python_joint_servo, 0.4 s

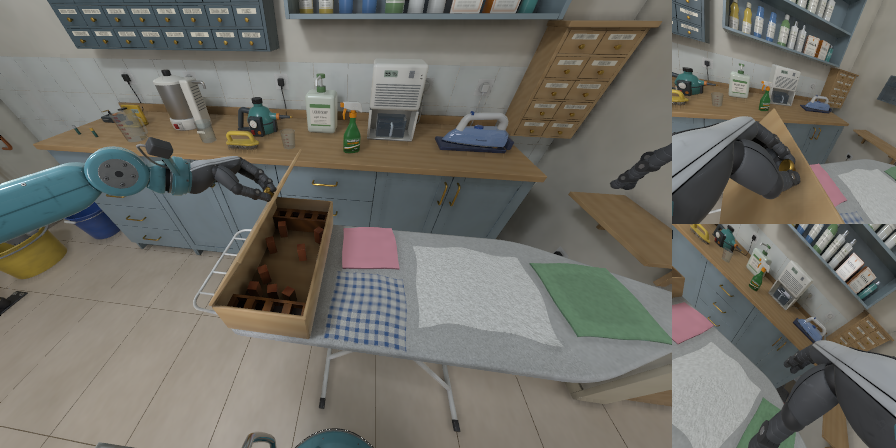R joints 16 109 10 115 99 -67 29, 425 -408 1207, 0 0 -100, 100 0 0, 96, tips 15 -12 123, 21 106 124, 4 106 125. L joints 80 72 -72 113 101 -32 51, 506 188 1130, -2 -83 -56, -100 2 0, 8, tips 16 -34 124, 22 -57 125, 4 -55 125. Torso joints 336. Base. Head 6 43. Camera 141 8 1397, 73 7 -68, 10 -99 0
right.servo_j([0.286, 1.905, 0.173, 2.003, 1.728, -1.168, 0.506])
right.gripper.move(0.096)
right.move_thumb(0.015, -0.012, 0.123)
right.move_index(0.021, 0.106, 0.124)
right.move_middle(0.004, 0.106, 0.125)
left.servo_j([1.388, 1.253, -1.259, 1.974, 1.762, -0.554, 0.893])
left.gripper.move(0.008)
left.move_thumb(0.016, -0.034, 0.124)
left.move_index(0.022, -0.057, 0.125)
left.move_middle(0.004, -0.055, 0.125)
torso.move(0.336)
base.move(0.000, 0.000, 0.000)
head.move(0.101, 0.752)

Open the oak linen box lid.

right.servo_j([0.282, 1.909, 0.176, 2.004, 1.729, -1.167, 0.508])
left.servo_j([1.117, 1.322, -1.054, 1.835, 2.429, -0.522, 0.312])
left.gripper.move(0.000)
left.move_thumb(0.017, -0.067, 0.107)
left.move_index(0.019, -0.034, 0.114)
left.move_middle(0.005, -0.045, 0.119)
